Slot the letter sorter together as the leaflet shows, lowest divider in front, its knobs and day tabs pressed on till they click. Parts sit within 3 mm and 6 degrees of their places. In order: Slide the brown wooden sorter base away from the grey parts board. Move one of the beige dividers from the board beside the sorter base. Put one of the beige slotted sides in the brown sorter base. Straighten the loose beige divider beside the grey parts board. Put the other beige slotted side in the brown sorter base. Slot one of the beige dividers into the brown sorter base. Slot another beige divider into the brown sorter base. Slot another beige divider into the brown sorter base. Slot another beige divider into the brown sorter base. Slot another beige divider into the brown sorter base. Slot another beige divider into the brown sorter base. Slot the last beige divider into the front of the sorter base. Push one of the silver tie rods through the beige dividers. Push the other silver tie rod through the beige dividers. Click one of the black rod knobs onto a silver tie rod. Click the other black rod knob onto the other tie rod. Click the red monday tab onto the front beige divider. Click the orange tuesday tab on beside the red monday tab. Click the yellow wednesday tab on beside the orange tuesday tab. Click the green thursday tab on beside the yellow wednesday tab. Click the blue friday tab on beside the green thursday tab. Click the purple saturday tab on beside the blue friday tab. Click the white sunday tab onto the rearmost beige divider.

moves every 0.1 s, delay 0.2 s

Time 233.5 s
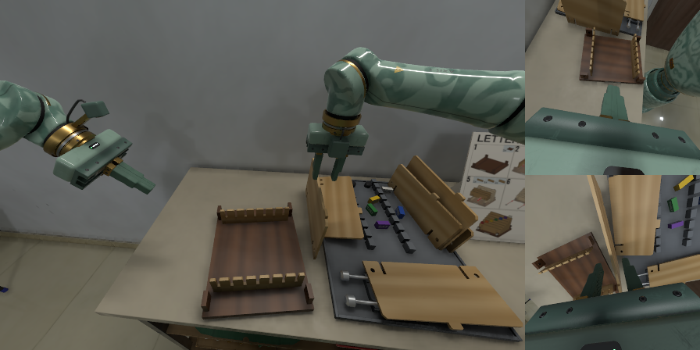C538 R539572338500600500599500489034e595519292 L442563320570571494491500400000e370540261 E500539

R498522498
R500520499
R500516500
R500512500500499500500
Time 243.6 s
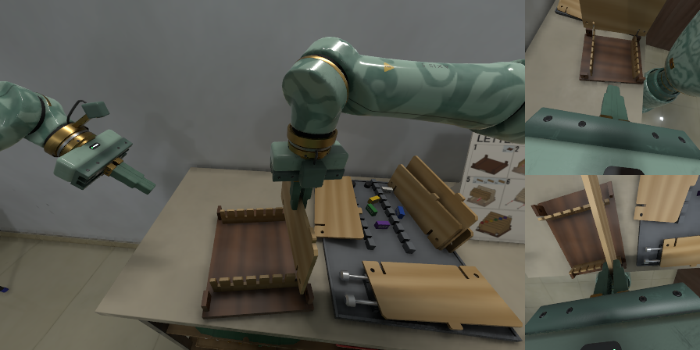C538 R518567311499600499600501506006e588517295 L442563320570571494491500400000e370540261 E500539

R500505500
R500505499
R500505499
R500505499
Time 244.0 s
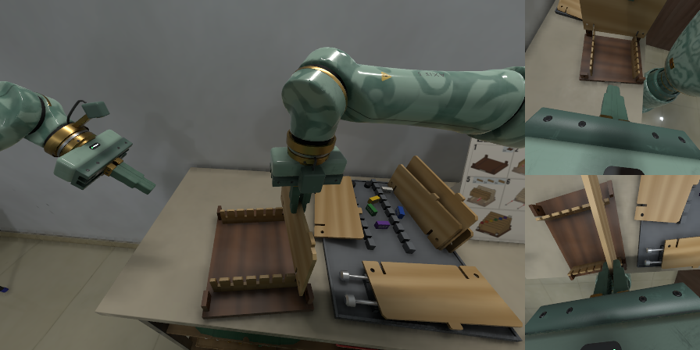C538 R518569311499600499600501506006e588518295 L442563320570571494491500400000e370540261 E500539

R500505500
R500505500
R500505499
R500505499
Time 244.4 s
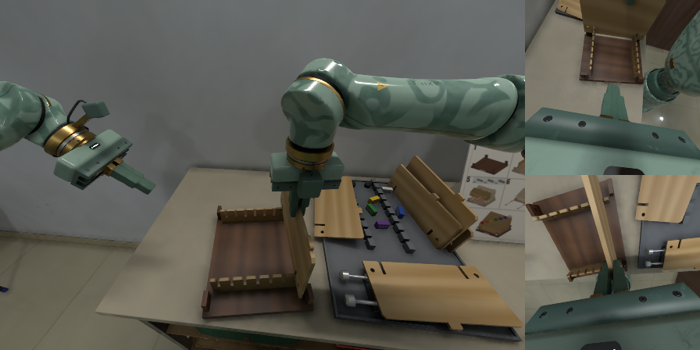C538 R517572311499600499600501506006e588520296 L442563320570571494491500400000e370540261 E500539

R500505499
R500505500
R500504500
R501504499
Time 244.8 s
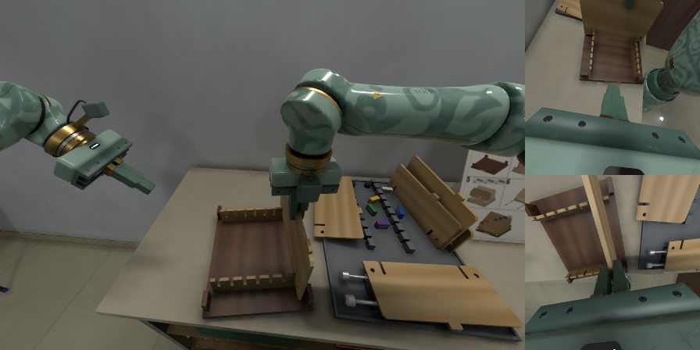C538 R517574311499600499600501506006e589521296 L442563320570571494491500400000e370540261 E500539

R500505499
R500505499
R500505500
R500505500
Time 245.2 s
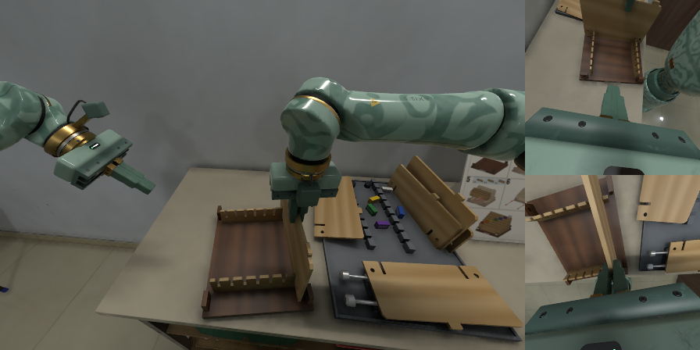C538 R517577311499600499600501506006e589523297 L442563320570571494491500400000e370540261 E500539

R500505499
R500505499
R500505499
R500505500
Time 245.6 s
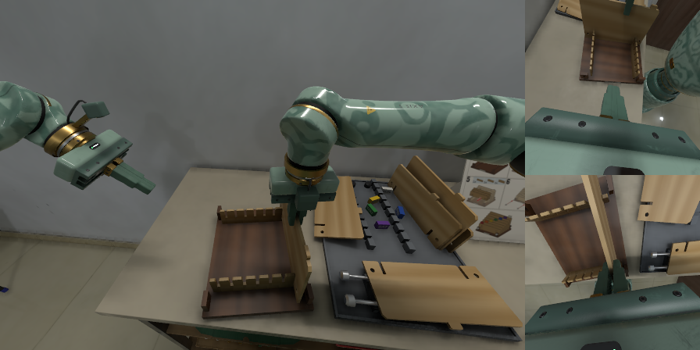C538 R517579311499600499600501506006e589524297 L442563320570571494491500400000e370540261 E500539

R500505500
R500504499
R500503499
hold
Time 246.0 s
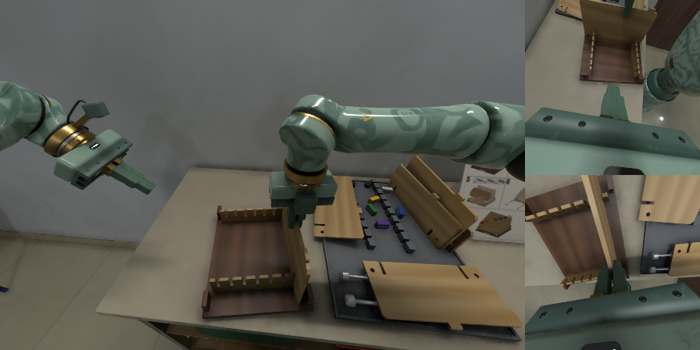C538 R517582311499600499600501506006e589525297 L442563320570571494491500400000e370540261 E500539

hold
R500500499500500500510
R500500499500500500508
hold
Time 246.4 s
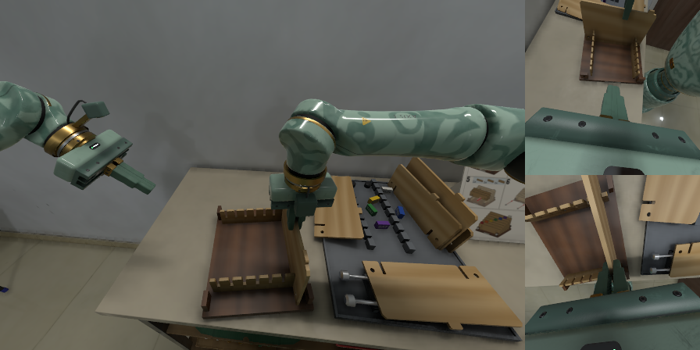C538 R517583311499600499600501506006e589526297 L442563320570571494491500400000e370540261 E500539

hold
R500498500
R501493500
R501485500
R501472499
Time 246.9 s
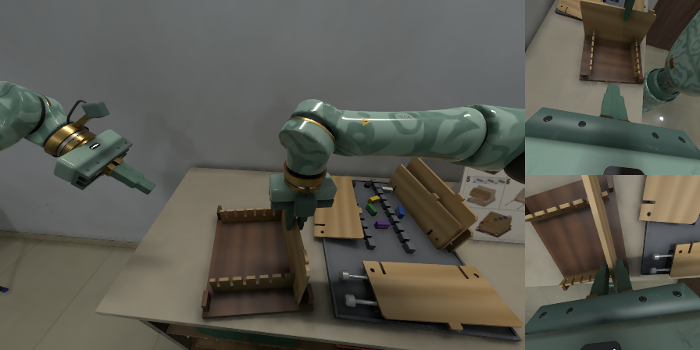C538 R517583311499600499600501506014e589526297 L442563320570571494491500400000e370540261 E500539

R503461500500503500520
R516458505500515500500
R531464510500528500500
R543478514500537500500
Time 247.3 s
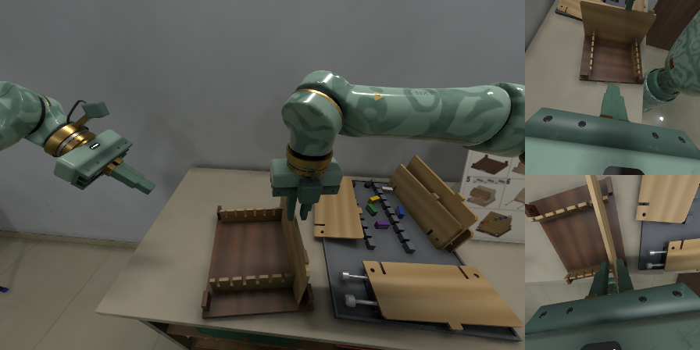C538 R518572311499600499600501505031e589520295 L442563320571571494491500400000e370540261 E500539

R547492515500541499500e532506484
R547500516500542499500e531510484
R547504516500542499500
R548504516500542500500
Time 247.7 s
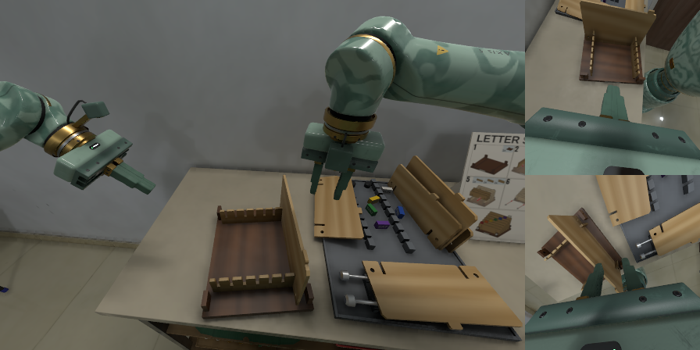C538 R534562316499600500591501458034e600516289 L442563320571571494491500400000e370540261 E500539

R548505516500542500500
R547505516500542499500
R547505516500542499500
R547505516500542499500
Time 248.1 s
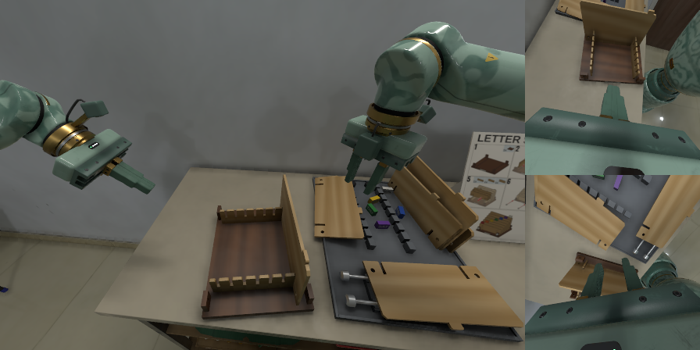C538 R556564324499600500544501410034e614521280 L442563320570571494491500400000e370540261 E500539

R547505515500541499500
R546504516500541499500
R547504516501542499500
R547504516501541500500
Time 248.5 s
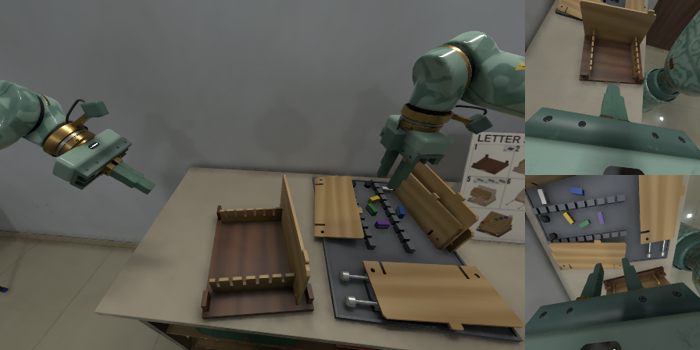C538 R573566330500600500492500400034e619524275 L442563320570571494491500400000e370540261 E500539

R547505516500542500500
R547505516500542500500
R546505516500541499500
R547504517500541499500
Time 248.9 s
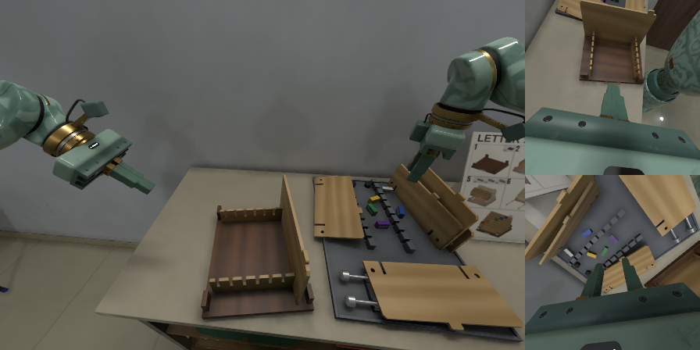C538 R593568336499600500436499423034e622526272 L442563320570571494491500400000e370540261 E500539

R546504517500541499500
R543504515500538499500
R537503513501533499500
R526502510501524500500
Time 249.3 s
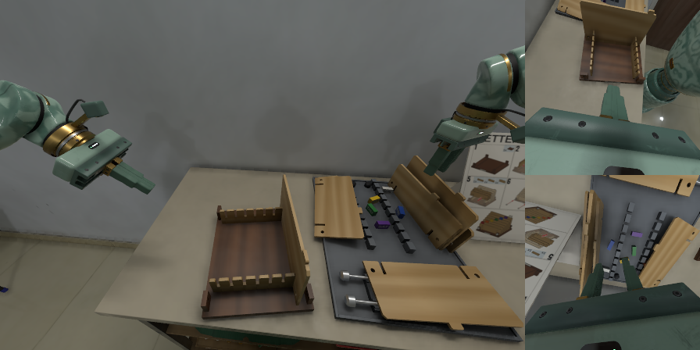C538 R613571343499600499404499472034e622528273 L442563320570571494491500400000e370540261 E500539

R516501506501515500500
R507499503
R502499501500502499500
R500499500500500499500
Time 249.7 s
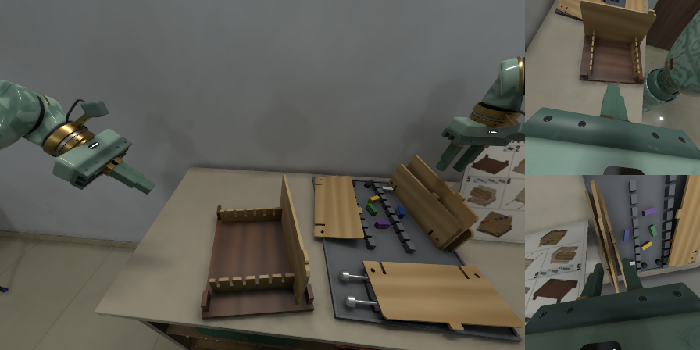C538 R625572347499600499401499510034e619529276 L442563320570571494491500400000e370539261 E500539

hold
hold
R500505500
R500511500
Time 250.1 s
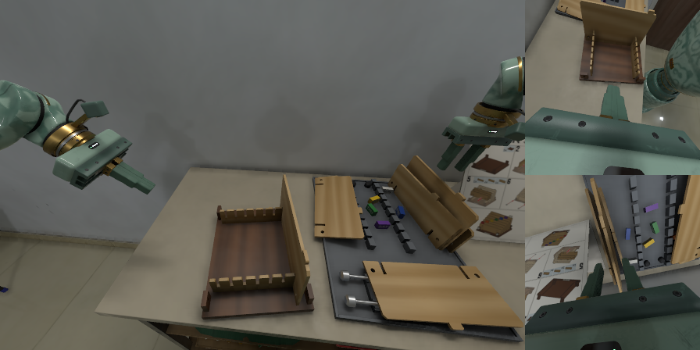C538 R625572347500600499401500511034e619528277 L442563320570571494491500400000e370539261 E500539

R500518500
R501522500500500499500
R501522500
R500520500
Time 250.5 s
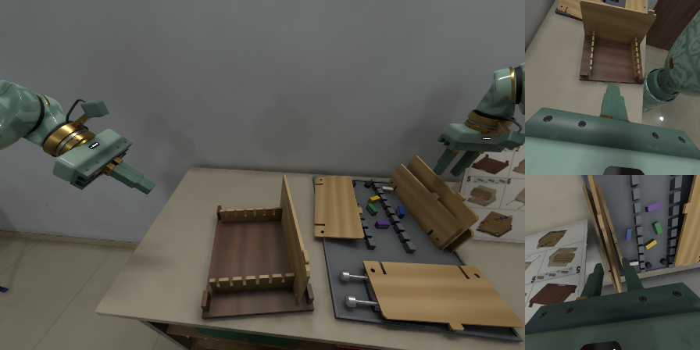C538 R625577347500600499401500511034e619531276 L442563320570571494491500400000e370539261 E500539

R499517500
R500513499
R500507499
hold
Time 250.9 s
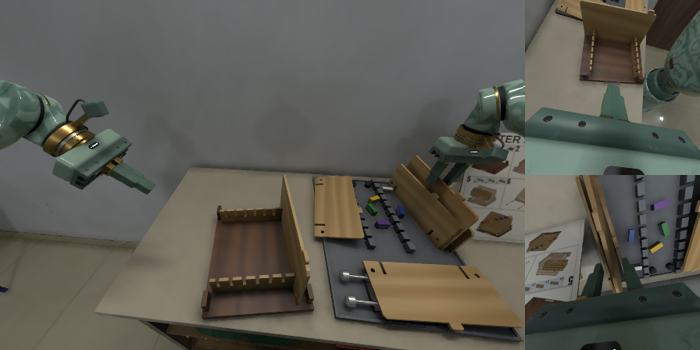C538 R625586348501600499401501511034e620535276 L442563320570571494491500400000e370539261 E500539

hold
R500499500501501500466
hold
R500499499500500500500
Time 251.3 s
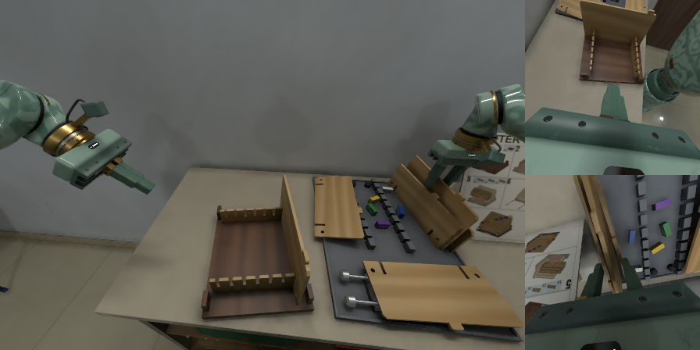C538 R625587347501600499401501511033e620536276 L442563320570571494491500400000e370540261 E500539

hold
hold
hold
hold
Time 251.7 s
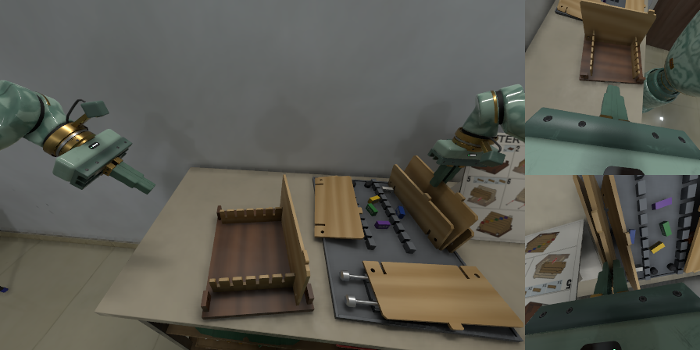C538 R625587347501600500401501511006e621536276 L442563320570571494491500400000e370539261 E500539

hold
hold
hold
R502499499500499500500
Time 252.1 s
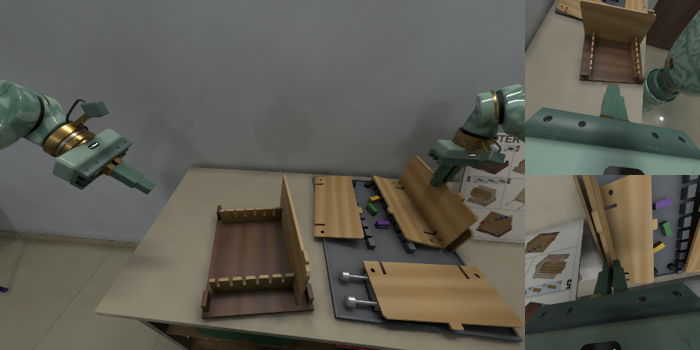C538 R625587347501600500401501511006e621536276 L442563320570571494491500400000e370539261 E500539

R503498499
R504496499500499500500
R503493500500498500500
R502490500
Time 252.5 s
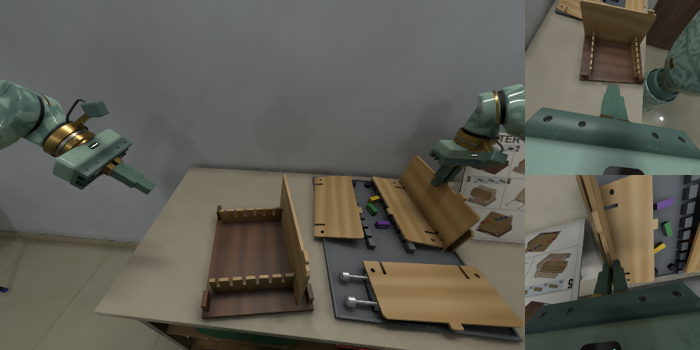C538 R626587347501600500401501510006e621536275 L442563320570571494491500400000e370539261 E500539

R500487499
R499485499
R498484499
R494482500
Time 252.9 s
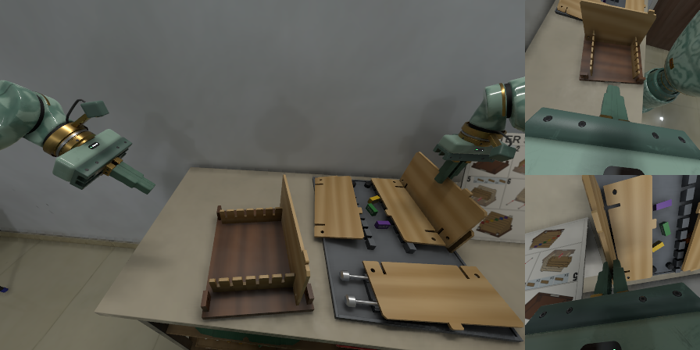C538 R627582347501600500400501509006e620534276 L442563320570571494491500400000e370539261 E500539

R490480500
R489476500
R490472500
R490468500
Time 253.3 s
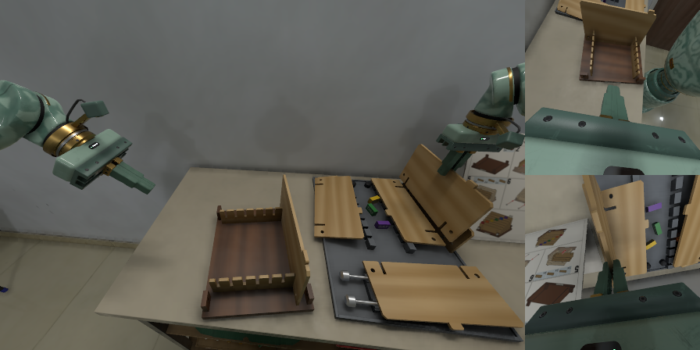C538 R624575348501600500400501509006e619531276 L442563320570571494491500400000e370539261 E500539

R490467500
R492472500
R495480500
R498490500
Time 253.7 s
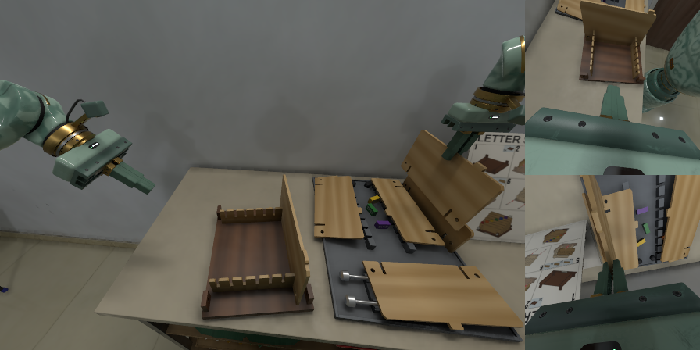C538 R620563348501600500400501509006e617524277 L442563320570571494491500400000e370540261 E500539

hold
R500499499
hold
hold
R499492499
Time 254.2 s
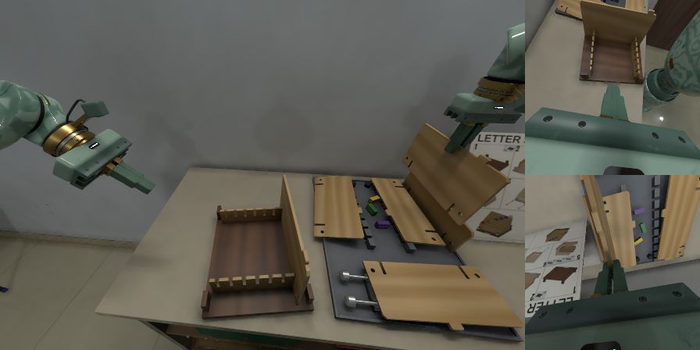C538 R619559348501600500400501509006e615521278 L442563320570571494491500400000e370540261 E500539

R495486498
R479482493
R463483487500499500500
R451483484500498500500
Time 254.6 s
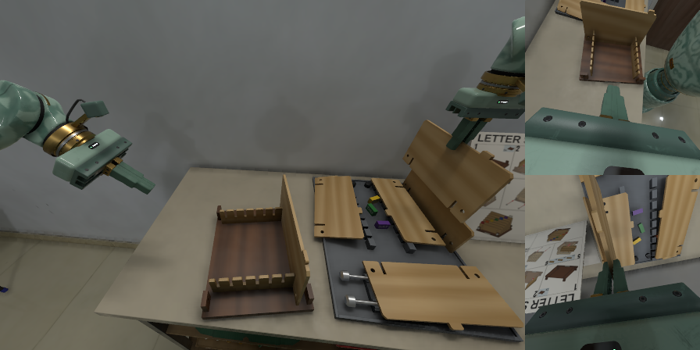C538 R618556348501600500400501509006e615520278 L442563320570571494491500400000e370539261 E500539

R446483482500497500500
R444483482e497496502
R444483482499498501500e493496505
R443484482499497501500e489491507
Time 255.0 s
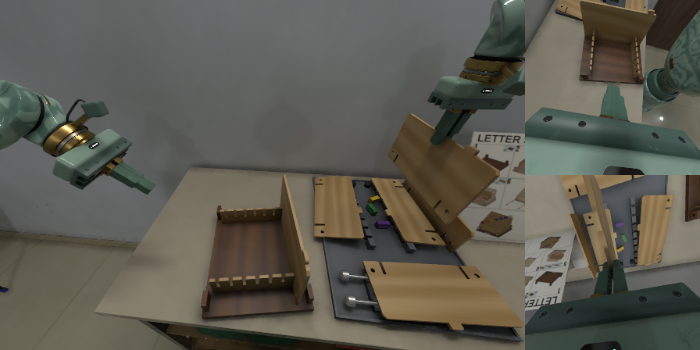C538 R598549342501600501400501506006e616517276 L442563320570571494491500400000e370539261 E500539

R443483482e486487508
R443482482500498501500
R443482481500498501500
R444484482499497500500
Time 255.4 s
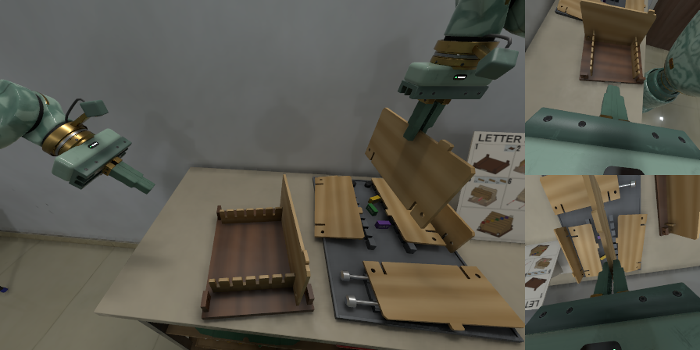C538 R574542335501600500400501503006e612514278 L442563320570571494491500400000e370540261 E500539

R444484483499497500500
R443483482e470485513
R444483481500498501500e468485512
R444483482500498501500
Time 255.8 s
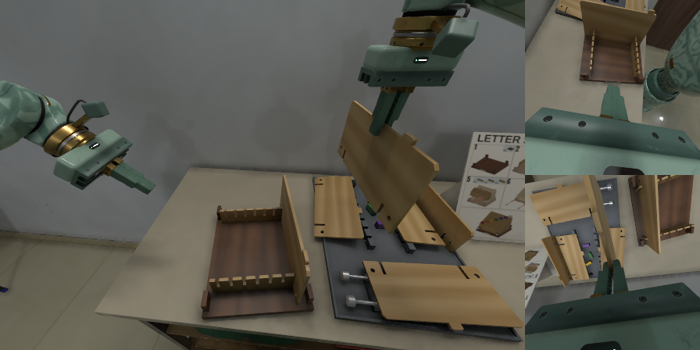C538 R551536328501600499400501499006e603509284 L442563320570571494491500400000e370539261 E500539

R444484483500497501500
R444490482
R445500482501498500500
R455521486500498500500
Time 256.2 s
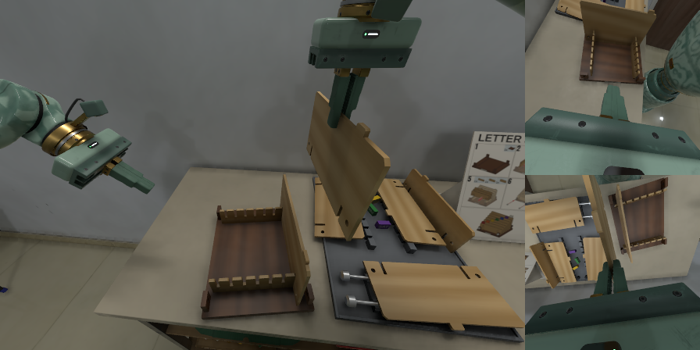C538 R528529320500600499400500496006e588503289 L442563319570571494491500400000e370539261 E500539

R468540490500498501500
R484553495e495544520
R495557499
R499556499
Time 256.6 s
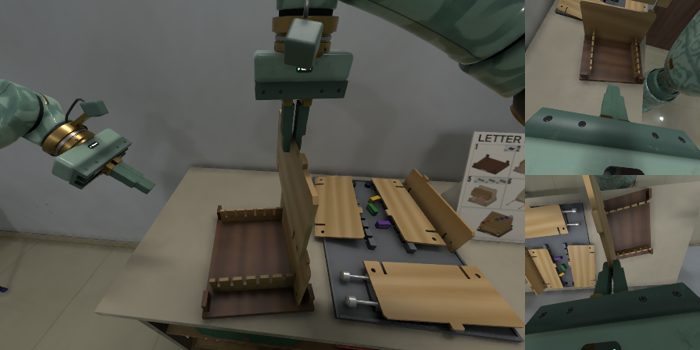C538 R511539315500600500400500494006e576508295 L442563319570571494491500400000e370539261 E500539

R500550499
R500536499
R501522499
R500510499
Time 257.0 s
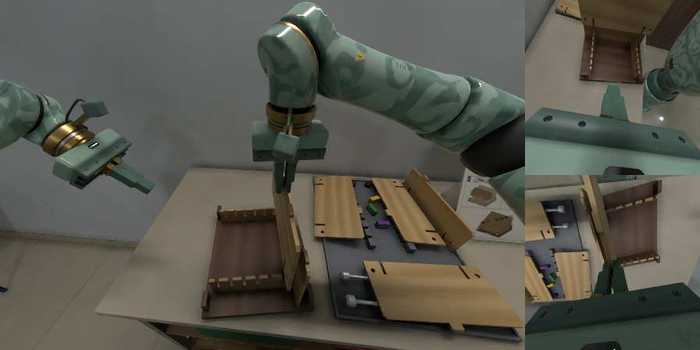C538 R510562315499600500400499494006e578525300 L442563320570571494491500400000e370539261 E500539

hold
R500499500
hold
hold
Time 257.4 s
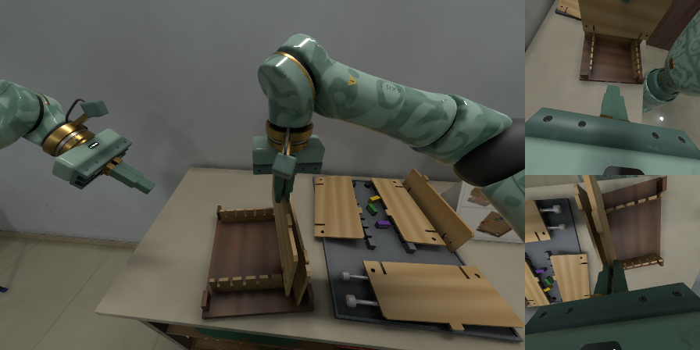C538 R510566315499600500400499494006e578530301 L442563320570571494491500400000e370539261 E500539

hold
R500500499
R500502500
R500504500
R500504501
R500504501
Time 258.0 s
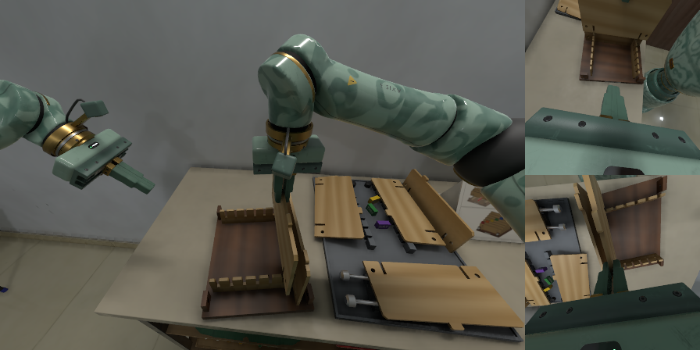C538 R510567315499600500400499494006e579530301 L442563320570571494491500400000e370539261 E500539

R501504500
R501505500
R500505500
R500505500
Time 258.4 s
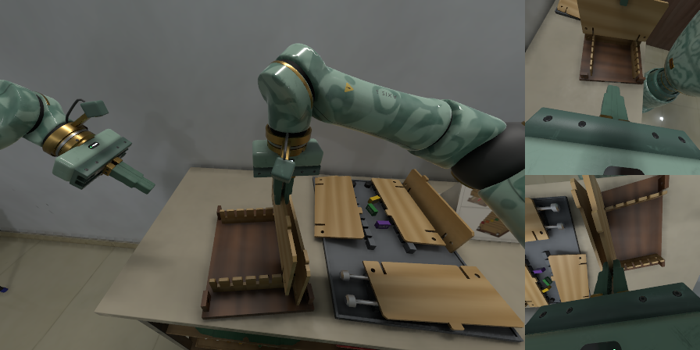C538 R510569316499600500400499494006e579531301 L442563320570571494491500400000e370539261 E500539

R500504499
R500504499
R500505499
R500505499
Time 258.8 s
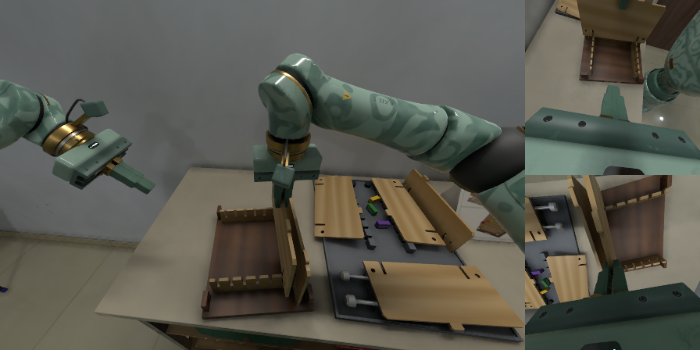C538 R510571316499600500400499494006e579533301 L442563320570571494491500400000e370539261 E500539

R500505499
R500504500
R500505500
R500505499
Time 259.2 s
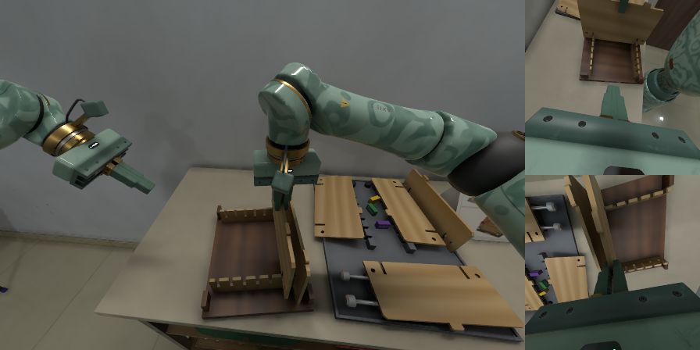C538 R510574316499600500400499494006e579535301 L442563320570571494491500400000e370539261 E500539

R500505499
R500504499
R500504499
R500505499
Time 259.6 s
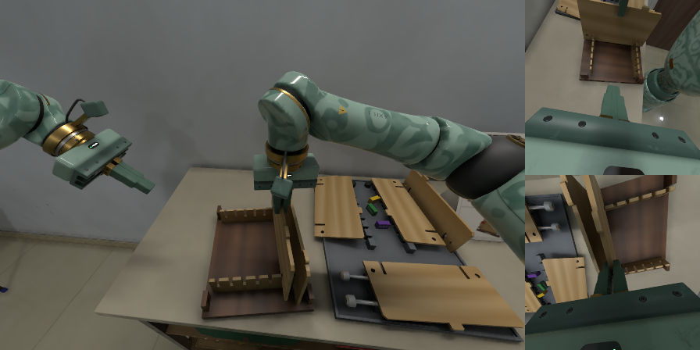C538 R510576316499600500400499494006e579536301 L442563320570571494491500400000e370539261 E500539

R500505500
R500505500
R500505500
R500505499
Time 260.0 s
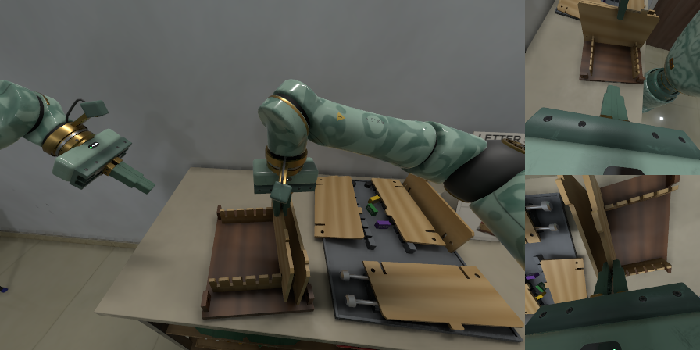C538 R510578316499600500400499494006e579538301 L442563320570571494491500400000e370539261 E500539

R500504499501500500500
R500504500
R500505500
R500505500
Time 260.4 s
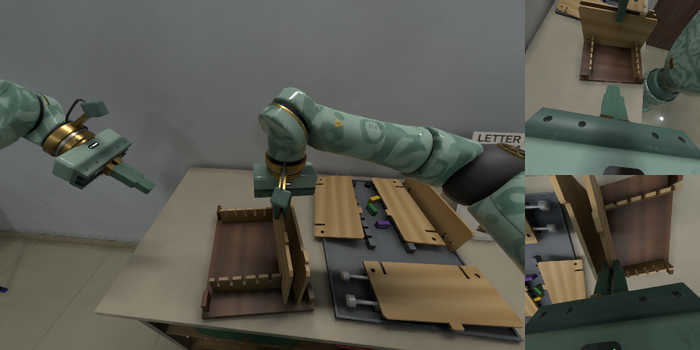C538 R510581316499600500400500494006e580539301 L442563320570571494491500400000e370539261 E500539

R501505500
R500504500
R500504500
R500503500
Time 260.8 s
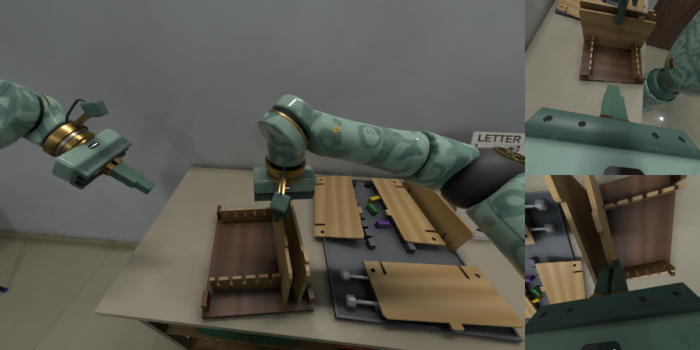C538 R510583316500600500400500494006e580541301 L442563320570571494491500400000e370539261 E500539

hold
hold
hold
R500499500500500500500
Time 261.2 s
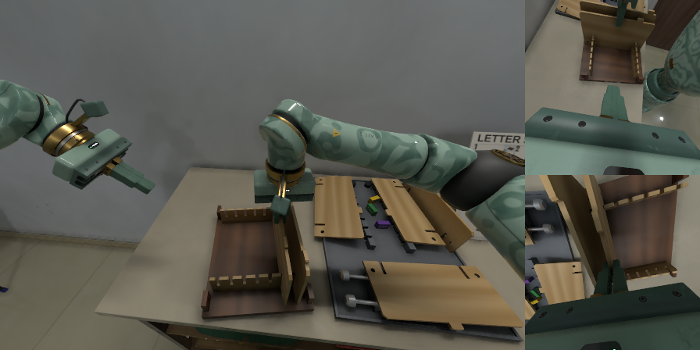C538 R510584316499600500400499494006e580542301 L442563320570571494491500400000e370539261 E500539

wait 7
R500499499500500500510
R500499499500500500509
hold
R500500500
R500499500
